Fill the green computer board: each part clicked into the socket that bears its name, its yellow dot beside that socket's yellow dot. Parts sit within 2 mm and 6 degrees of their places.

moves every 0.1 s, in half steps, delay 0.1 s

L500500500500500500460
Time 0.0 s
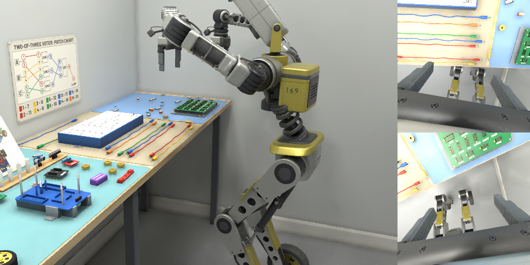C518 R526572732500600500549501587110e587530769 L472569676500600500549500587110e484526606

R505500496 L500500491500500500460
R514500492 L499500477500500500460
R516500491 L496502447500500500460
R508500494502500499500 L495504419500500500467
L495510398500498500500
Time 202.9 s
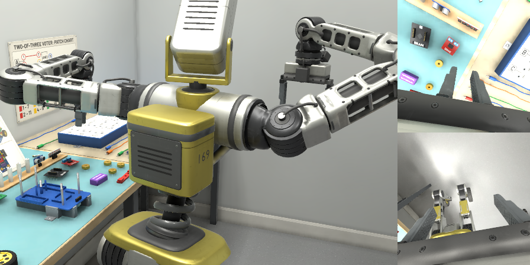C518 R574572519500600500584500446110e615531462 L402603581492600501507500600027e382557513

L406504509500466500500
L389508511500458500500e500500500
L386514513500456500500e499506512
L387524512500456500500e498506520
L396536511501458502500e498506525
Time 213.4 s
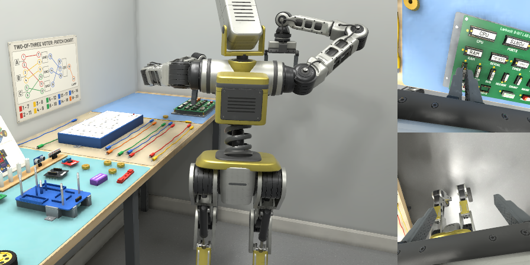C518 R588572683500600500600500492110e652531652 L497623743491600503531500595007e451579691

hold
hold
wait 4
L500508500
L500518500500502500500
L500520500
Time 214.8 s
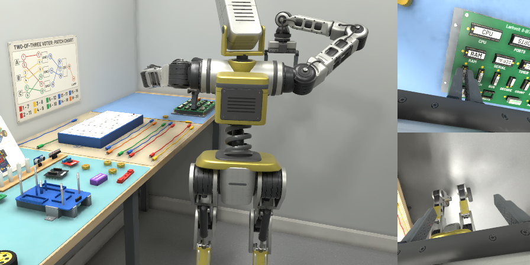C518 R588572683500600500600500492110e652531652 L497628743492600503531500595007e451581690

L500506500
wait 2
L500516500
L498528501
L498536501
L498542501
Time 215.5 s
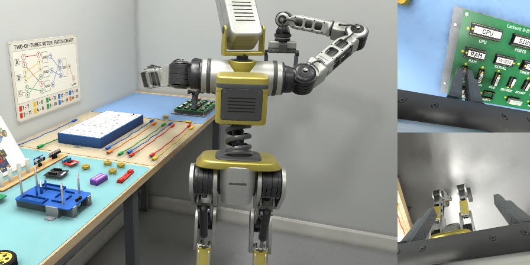C518 R588571683500600500600500492110e652531652 L497628743492600504531499595007e451581690

L498544501
L498542501
L498528501
L498512501
L498502501
L498498501
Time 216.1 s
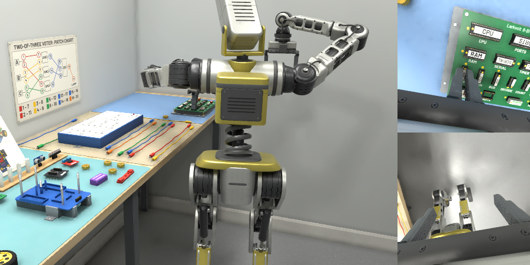C518 R588572683500600500600500492110e652531652 L497628743492600503531500595007e451581690

L498496501
hold
hold
L500500500
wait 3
L500500500500500500510
L500500500500500500507
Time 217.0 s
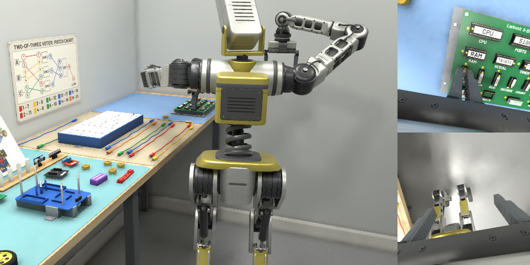C518 R588571683500600500600500492110e652531652 L497628743492600503531500595007e451581690

hold
hold
L499492498
L497472499500498500500
L484454494500490500523
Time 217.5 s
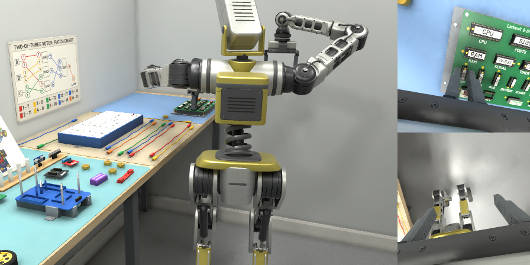C518 R588572683500600500600500492110e652531652 L497628743492600503531500595014e451581690

L453450481499476498500
L418456468499462498500e433472462
L392474458499454498500e416474443
L381490452499450498500
L375498450498448496500
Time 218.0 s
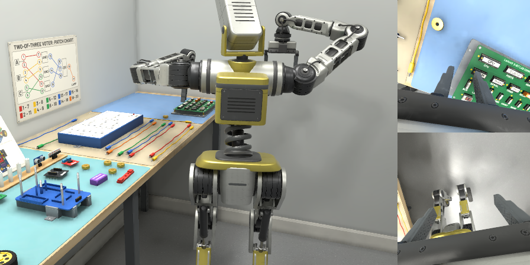C518 R588572683500600500600500492110e652531652 L484617738492600501511499599037e438575683

L375500450501448497500
L375500450501448497500
L376502451499448498500
L376502451499448498500
L376500451501448497500
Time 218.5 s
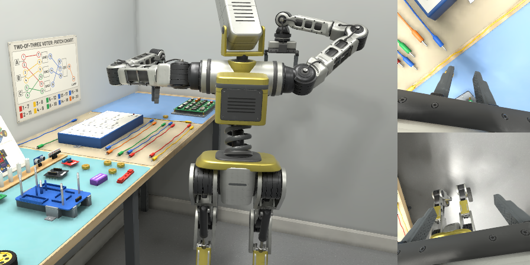C518 R588571683500600500600500492110e652531652 L447617723496600498459500591037e419573660

L376500451501448497500
L374500452502448499500
L376500451502448499500
L376500451502448499500
L377500453502448499500
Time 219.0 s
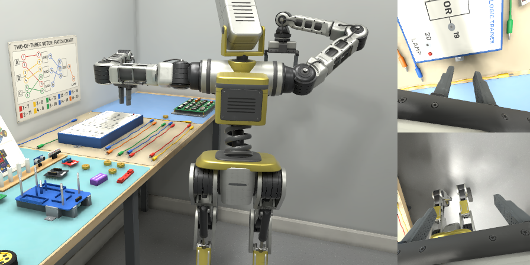C518 R588572683500600500600500492110e652531652 L414617710499600498421500561037e412567639

L377502453502448499500
L376506451502448499500
L387516456503452501500
L411536467501460502500
L440550478501472502500
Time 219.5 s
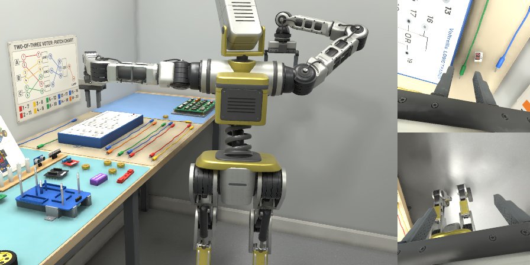C518 R588571683500600500600500492110e652531652 L381618698501600500402500517037e411565632

L473550492500486500500
L495536498500494500500
L503518501
hold
hold
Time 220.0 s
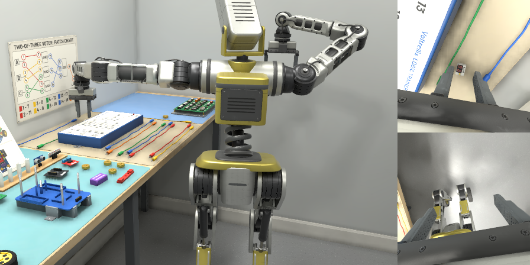C518 R588572683500600500600500492110e652531652 L374628695501600500400501503037e411566634

hold
hold
L502500504
hold
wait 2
L504500500500500500494
